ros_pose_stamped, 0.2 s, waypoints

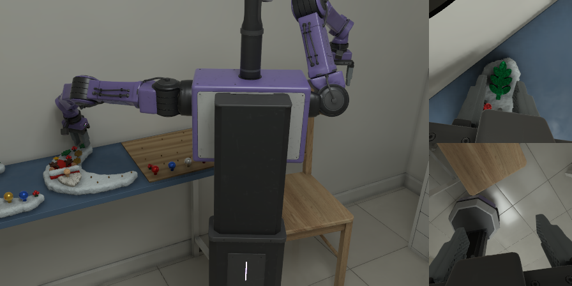R 451 -348 344, 0 0 -100, 0 -100 0, 94. L 467 665 58, 25 -9 -96, -33 -94 0, 38. Base. Camera -1256 80 927, 89 2 -45, 2 -100 1
right_pose: {position: {x: 0.4513, y: -0.3484, z: 0.3437}, orientation: {x: 1.000, y: 0.000, z: 0.000, w: 0.000}}
right_gripper: {position: 0.0940}
left_pose: {position: {x: 0.4670, y: 0.6653, z: 0.0576}, orientation: {x: 0.977, y: -0.165, z: 0.133, w: 0.022}}
left_gripper: {position: 0.0382}
base: {forward: 0.0000, left: 0.0000, turn_left: 0.000}

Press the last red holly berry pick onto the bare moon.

right_pose: {position: {x: 0.4509, y: -0.3486, z: 0.3435}, orientation: {x: 1.000, y: 0.000, z: 0.001, w: 0.000}}
left_pose: {position: {x: 0.4510, y: 0.6259, z: 0.0844}, orientation: {x: 0.982, y: -0.148, z: 0.116, w: 0.021}}
